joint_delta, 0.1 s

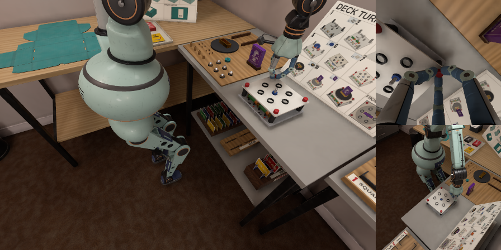R joints 30 33 102 7 38 -44, 417 -256 870, 1 0 -100, 99 15 1, 9, tips 0 -10 147, 12 7 146, -11 7 147. Torso joints 263. Base. Camera -160 -632 1278, 30 56 -77, 89 -45 2

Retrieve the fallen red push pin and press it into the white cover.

R499500501502501499501t500520489i477486484m525485482 B500500500
